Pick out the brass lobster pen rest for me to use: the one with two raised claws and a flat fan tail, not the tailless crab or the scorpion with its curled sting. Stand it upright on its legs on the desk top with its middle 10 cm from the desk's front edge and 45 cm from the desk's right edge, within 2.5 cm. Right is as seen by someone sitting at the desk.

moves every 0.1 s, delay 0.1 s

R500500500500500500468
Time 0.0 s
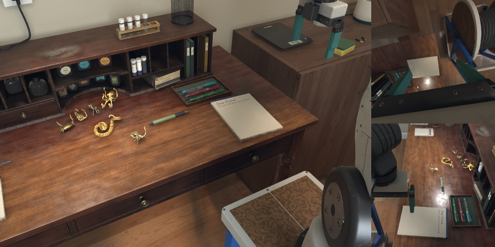C539 R586603459500600500546500411110

R496501499500501500500
R491502498500503500500
R481506497500505500500
R468510495500508500500
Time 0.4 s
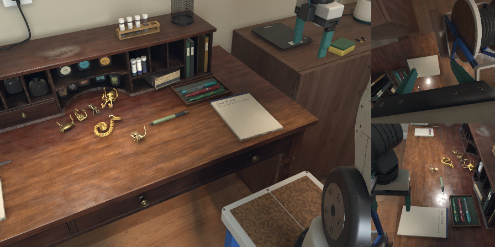C539 R583604459500600500543500410078

R458512493500511500500
R453513492500513500500
R451515491500513500500
R451515491500513501500
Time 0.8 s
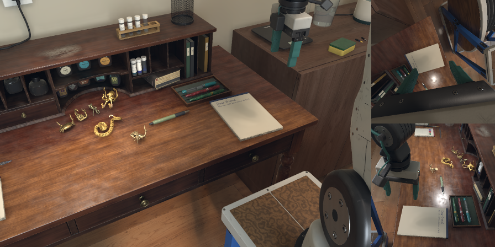C539 R564610456501600500527500404078

R451515491500514501500
R450515492500514501500
R450515491500513500500
R451515491500513500500
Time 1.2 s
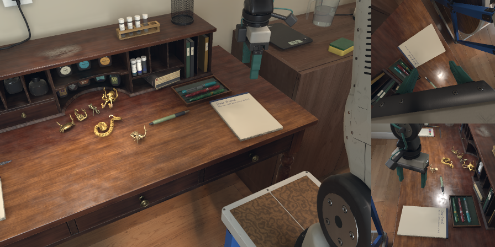C539 R542617452500600500507500400078

R451515491500513501500
R451515491500513501500
R450515491500514501500
R450515492500514501500
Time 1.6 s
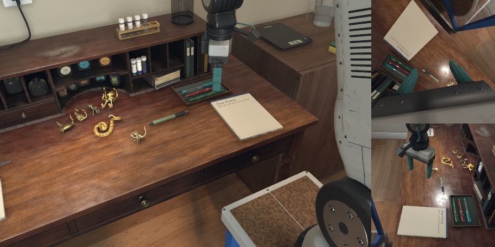C539 R523623448501600500489500401078

R450515492500513501500
R451515492500513500500
R451515491500513500500
R451515491500513501500
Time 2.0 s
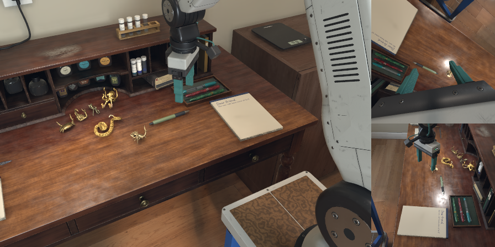C539 R498630444501600500466500406078

R451516491500514501500
R452518492500514501500
R456521493500513501500
R463524494500511501500
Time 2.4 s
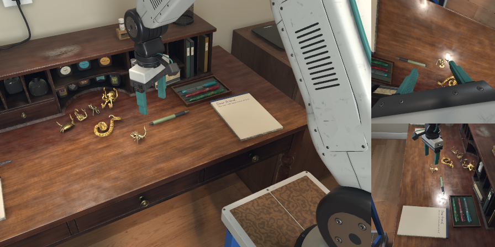C539 R477638441500600500447500415078

R474522496500509500500
R487517498500506500500
R496510499
R500504499500501501500
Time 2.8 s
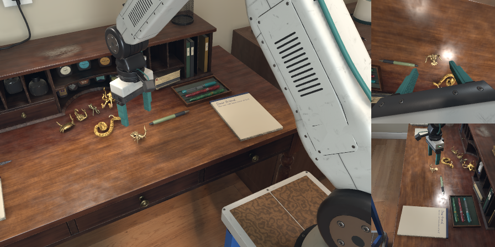C539 R467647439501600500437500422078

hold
hold
R500501500
R500505500500501500500
R500511501500502500500
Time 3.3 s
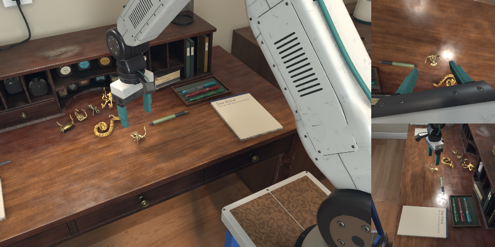C539 R467647439500600500437500422078

R500519501500505500500
R500526501500506500500
R500526500500504500500
R500521500
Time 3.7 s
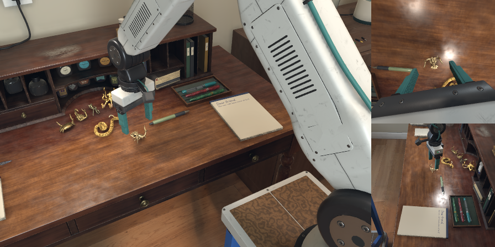C539 R467653439500600500433500426078

R500514500
R500508500
R500504500
hold
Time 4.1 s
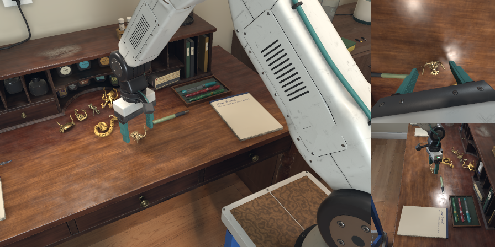C539 R467662439500600500431500427078

hold
hold
R500500500500500500470
hold
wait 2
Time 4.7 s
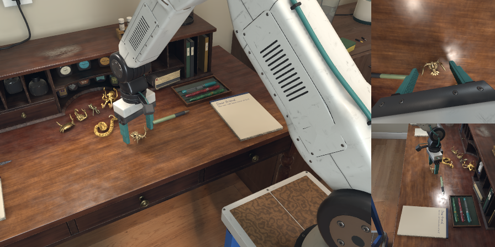C539 R467663439500600500431500427076

hold
hold
R501497500500500500493
R501493500
R503487499
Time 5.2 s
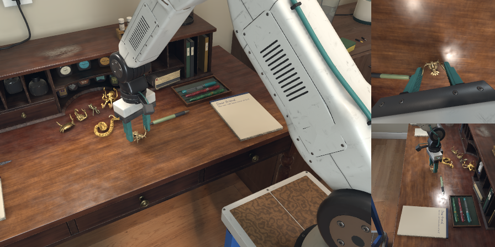C539 R467662439500600500431500427054

R506482498
R507481498
R507487498
R506494498
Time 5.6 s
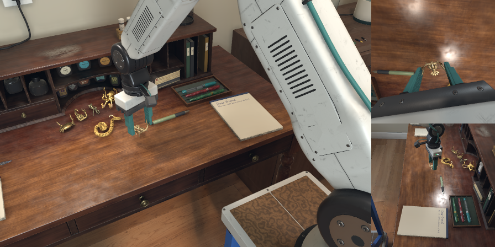C539 R469656439500600500431500427054

hold
R501499500
hold
hold
R505500499
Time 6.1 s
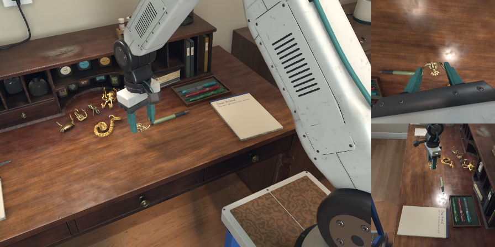C539 R471654438500600500431500427054

R511500497
R521499494
R530499492
R534500491
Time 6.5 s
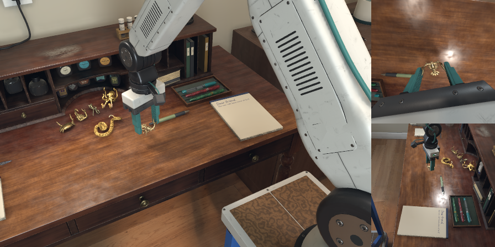C539 R476654437500600500431500427054

R533502491
R530504492
R526507493
R519511495
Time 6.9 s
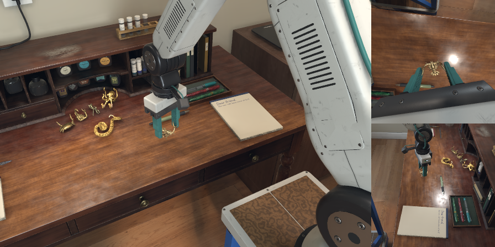C539 R490655433500600500431500427054

R513513497
R508514498
R504511499
R501508500
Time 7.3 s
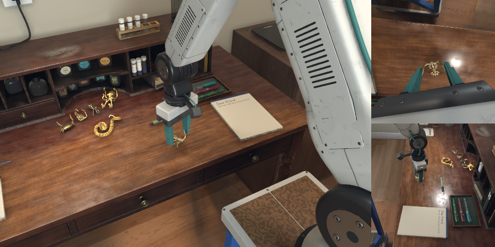C539 R497660431500600500431500427054

R500505500
hold
hold
R500500500500500500524
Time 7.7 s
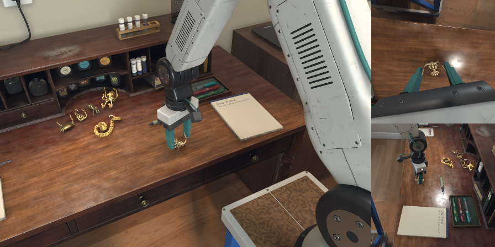C539 R497663431500600500431500427054

hold
hold
hold
hold
hold
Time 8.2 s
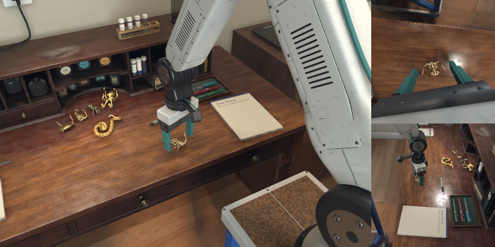C539 R497663431500600500431500427078

R500499500
R500495500
R500489500
R500479500
R500470500
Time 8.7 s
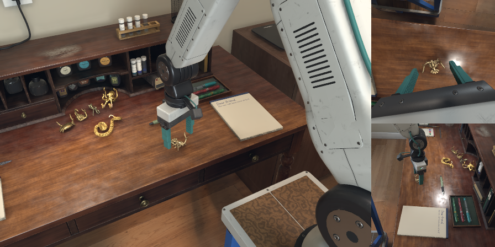C539 R497659431500600500431500427078

R501461500
R501457500
R500459500
R499466500
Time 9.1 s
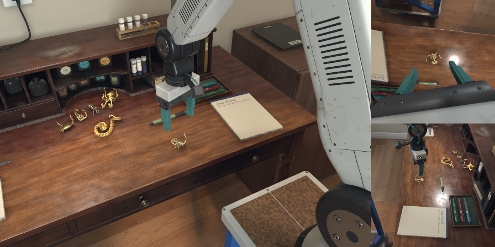C539 R497644431500600500431500427078

R500476500
R500486500
R500494500
hold
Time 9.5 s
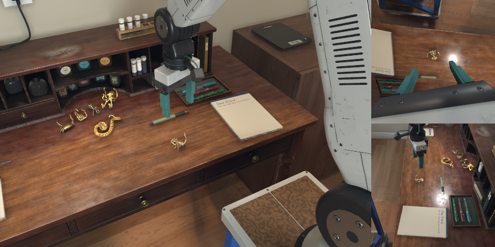C539 R497633431500600500431500427078

hold
hold
hold
hold
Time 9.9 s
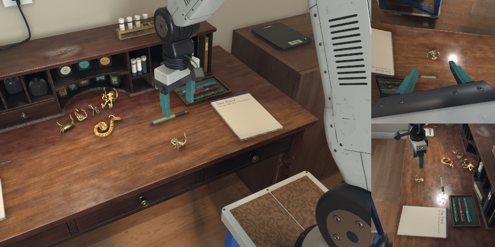C539 R497633431500600500431500427078

hold
hold
hold
hold
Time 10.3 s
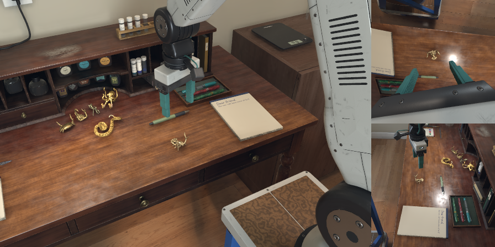C539 R497633431500600500431500427078

done
